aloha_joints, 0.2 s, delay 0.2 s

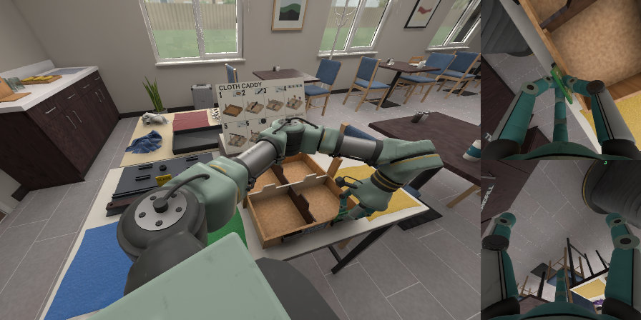R joints -2 126 4 120 -83 88 92, 335 -408 241, 0 0 -100, 0 100 0, 142, tips 0 -82 147, 71 41 147, -71 41 147. L joints 85 24 -84 87 -136 132 89, 499 132 81, -19 11 -98, 28 96 5, 0, tips 0 11 147, 5 -4 145, -5 -5 146. Torso joints 351. Base. Head 58 40. Camera 70 70 545, 40 65 -64, 85 -53 0
[1.482, 0.423, -1.463, 1.518, -2.377, 2.297, 1.561, 0.00, 0.000, 0.011, 0.147, 0.005, -0.004, 0.145, -0.005, -0.005, 0.146, -0.038, 2.198, 0.078, 2.100, -1.450, 1.535, 1.606, 1.00, 0.000, -0.082, 0.147, 0.071, 0.041, 0.147, -0.071, 0.041, 0.147, 0.351, 0.000, 0.000, 0.000, 1.012, 0.699]

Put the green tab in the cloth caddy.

[1.469, 0.423, -1.464, 1.516, -2.381, 2.286, 1.564, 0.14, 0.000, -0.011, 0.133, -0.018, 0.011, 0.127, 0.018, 0.010, 0.126, -0.043, 2.199, 0.080, 2.098, -1.449, 1.534, 1.606, 1.00, 0.000, -0.082, 0.147, 0.071, 0.041, 0.147, -0.071, 0.041, 0.147, 0.351, 0.000, 0.000, 0.000, 1.012, 0.699]
